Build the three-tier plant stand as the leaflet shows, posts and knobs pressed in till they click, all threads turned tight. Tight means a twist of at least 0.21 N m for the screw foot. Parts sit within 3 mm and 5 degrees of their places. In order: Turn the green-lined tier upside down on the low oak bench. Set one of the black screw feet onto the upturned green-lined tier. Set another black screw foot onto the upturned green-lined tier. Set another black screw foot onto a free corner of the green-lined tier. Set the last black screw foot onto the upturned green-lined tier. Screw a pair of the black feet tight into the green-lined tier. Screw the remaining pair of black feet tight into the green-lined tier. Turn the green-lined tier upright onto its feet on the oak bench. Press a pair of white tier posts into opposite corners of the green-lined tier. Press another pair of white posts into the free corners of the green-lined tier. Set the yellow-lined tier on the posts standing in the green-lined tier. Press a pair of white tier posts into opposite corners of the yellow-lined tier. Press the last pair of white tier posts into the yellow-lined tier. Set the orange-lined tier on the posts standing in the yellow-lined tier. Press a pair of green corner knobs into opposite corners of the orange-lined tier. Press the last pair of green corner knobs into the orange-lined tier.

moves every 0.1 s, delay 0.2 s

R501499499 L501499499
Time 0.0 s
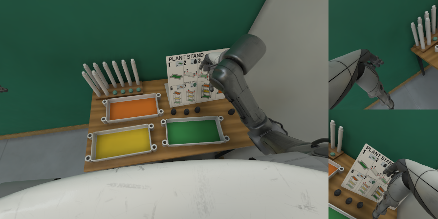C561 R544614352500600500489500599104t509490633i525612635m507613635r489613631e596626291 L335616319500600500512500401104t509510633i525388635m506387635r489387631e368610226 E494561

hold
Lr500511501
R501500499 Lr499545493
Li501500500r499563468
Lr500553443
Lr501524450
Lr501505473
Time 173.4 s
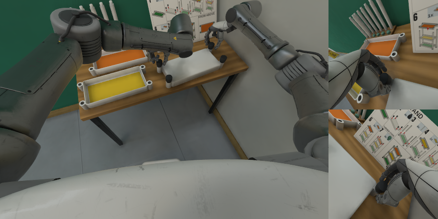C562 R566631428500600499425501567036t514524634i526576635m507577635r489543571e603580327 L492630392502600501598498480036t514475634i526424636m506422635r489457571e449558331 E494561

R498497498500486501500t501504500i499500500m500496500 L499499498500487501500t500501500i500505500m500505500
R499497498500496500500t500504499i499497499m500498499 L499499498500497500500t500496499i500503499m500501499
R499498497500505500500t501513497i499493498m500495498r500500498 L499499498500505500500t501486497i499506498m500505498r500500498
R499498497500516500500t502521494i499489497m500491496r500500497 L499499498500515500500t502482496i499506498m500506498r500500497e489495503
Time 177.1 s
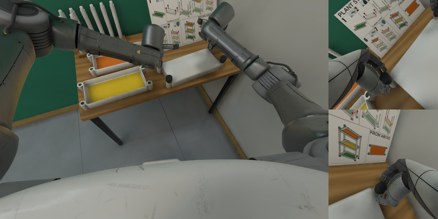C561 R566631428501600499535500594039t514523634i526578635m507578635r489544571e596593325 L492631392502600499517499402040t514477635i525421636m507421635r489457571e419550330 E494561

R501497500500444502500 L500499498500443501500
R501497500500446501500t500501500 L500500497499446501500t500498500i500501500e556516498
R499496500500453502500t501504500i500497500m500496500 L500500498499454501500t501495500i500505500m500504500
R498496499500463502500t501505500i500493500m500493500 L500498498499463501500t501494500i500506500m500507500
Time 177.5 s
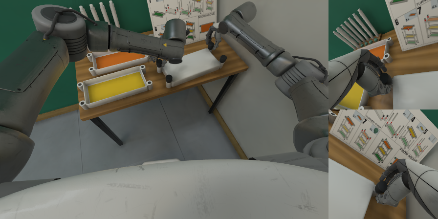C561 R566631428501600499448501585039t514523634i526578635m507578635r489544571e606581325 L492631392503600501588498453039t514477635i525422636m507421635r489457571e443558332 E494561

R498496499500474501500t501505500i500491500m500496500 L499499498499474501500t501494500i500506500m500505500
R499496499500483500500t501504500i500496500m500496500 L499499498500484501500t500499500i500506500m500505500
R499497498500493500500t500501500i500499500m500499500 Lt500497499i500502500m500501500
R499497497500502500500t501509498i499496499m500496499r500500499 L499499498500502500500t501488497i499505498m500504498r500500499
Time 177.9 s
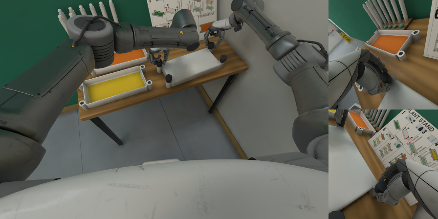C562 R566631428500600500414500551030t515527634i526573636m507573635r489544571e599575331 L492630392502600501600498499030t515473635i526427636m507427635r489457571e456560330 E494561

R500498496500513500500t502518495i498491498m500493497r500500497 L499499498500512500500t502478494i499508497m500507497r500500497
R500498497500523500500t502518495m500492497 L498499499501522500500t502475492i498511496m500510496
R499499498500535500500t501516496i499491498r500500497e515522482 L498498499501535500500t502477493i498512497r500500497e468489505
R499499499500546500500t501517495i499490497m500492497r500500497 L498498499500546500500t502477493r500500497
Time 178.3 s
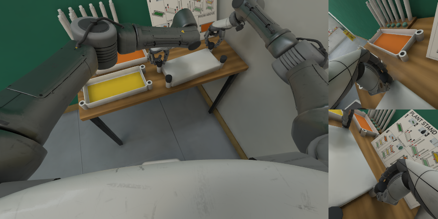C562 R566631427500600500418500558027t515529634i526573636m507572635r489544569e603578328 L492631392501600501600499492027t515471634i526428635m507428635r489457569e451560331 E494561

R498499499501553500500t501520494i499488497m499491497r500500497e500530484 L498499499500554500500t502477493r500500497
R498499499501556500500t502522493m499490496r500500497 L499499498500557500500t502477493r500499497
R498499499501557500500t502522493i498488497m499490497r500501497 L499499498500558500500t502477493r500499497e450485497
R498498499501558499500t502522493r500501497 L499499498499558499500t502478493r500499497
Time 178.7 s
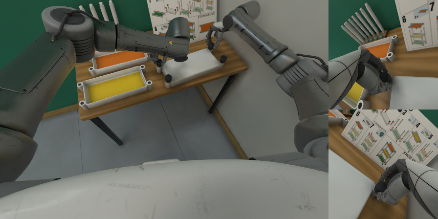C561 R566631427500600500470500595026t515529634i526572635m507571635r489544566e605589321 L492631392501600501574500433026t515470634i526428636m507428635r489457565e433554332 E494561

R499498499500558499500t502522494r500501497 L499499499499558499500t502478493r500499497e454486492
R499499499500558499500t502522493 L499499499500558499500t502478493
R499499499500558499500t502522493r500501498 L499499498500558499500t502478493r500499498e469487493
R499498499499558499500t502523493 L499499498500558499500t502478493r500498499
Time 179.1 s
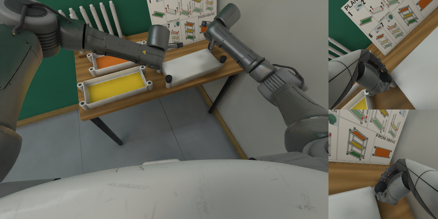C561 R566631427498600501548500588026t515529634i526572636m506570635r489545562e590596326 L492631392500600499502499400026t515470634i526428636m507428635r489455562e415548329 E494561

R499498499499550499500t502523493r500502499 L499499499500550499500t502478493i498513496e499469499
R499498498499537498500t502522494i498490497m500492497 L499499499500537499500t501479494
R500498497499523498500t501511498i499495499m500496499r499500500 L499498500500522499500t501490498i499506499m500505499r500501500
R500498498499511499500t500500499i501500500m500499500r500499500 L499498500500511499500t500501500i500500501m500500501
